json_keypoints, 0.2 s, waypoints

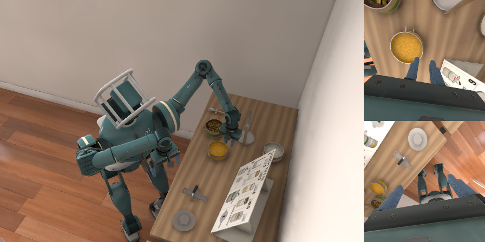R 351 24 328, 0 0 -100, 0 -100 0, 110. L 293 456 132, 0 0 -100, 91 42 0, 26. Base. Camera 1081 -361 1527, -57 37 -74, 55 83 -1
{"right": {"points": [351.5, 23.9, 447.6, 351.5, 89.1, 327.7, 351.5, -40.9, 327.5]}, "left": {"points": [292.7, 455.3, 252.1, 313.5, 465.3, 132.1, 271.7, 446.0, 132.1]}, "base": [0.0, 0.0, 0.000]}

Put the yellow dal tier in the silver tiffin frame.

{"left": {"points": [291.1, 449.8, 225.7, 312.0, 459.7, 105.7, 270.3, 440.4, 105.7]}, "base": [-0.1, -0.2, 0.000]}
